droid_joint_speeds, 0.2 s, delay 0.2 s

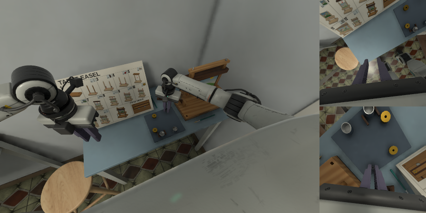R joints 46 28 -53 70 -130 86 -105, 528 -241 740, 1 0 -100, 71 71 1, 11. L joints 75 37 -79 113 -100 97 52, 401 129 927, 0 0 -100, -38 -92 0, 30. Torso joints 391. Base. Head -23 53. Camera 138 -29 1352, 56 -24 -80, -39 -92 0

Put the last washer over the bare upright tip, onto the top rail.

[0.13, 0.15, 0.05, 0.37, 0.13, 0.31, 0.15, 0.94, 0.00, 0.01, 0.00, 0.01, 0.00, 0.00, 0.00, 0.77, 0.001, 0.000, 0.000, 0.00, 0.00, 0.00]
